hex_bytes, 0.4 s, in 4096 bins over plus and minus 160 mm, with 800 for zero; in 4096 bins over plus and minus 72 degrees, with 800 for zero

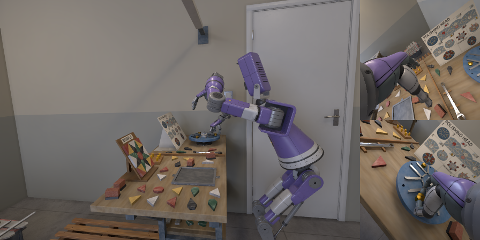R 284 407 1772, 0 100 0, -99 0 -13, 10, tips 17 29 107, 19 63 108, 7 45 63, -10 43 56. L 150 137 1474, 0 100 0, 98 0 -21, 96, tips 15 12 123, 21 -106 124, 4 -106 125, -13 -107 122. Base. Camera 480, -1 15 99, 100 5 0

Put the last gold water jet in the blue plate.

8027F57FE803808C5BFFF800800800800800800800800800800800800800800800800800800000800800800800800800800800800800800800800800800
